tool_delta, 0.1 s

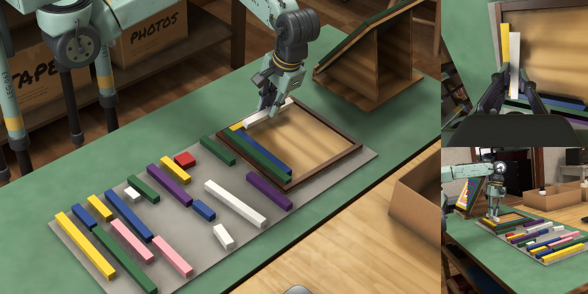R 118 897 1173, -16 97 20, 60 26 -76, 17. Base. Camera 1769, 0 66 75, 100 0 0

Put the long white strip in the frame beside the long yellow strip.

R500503512500500500494 B500500500
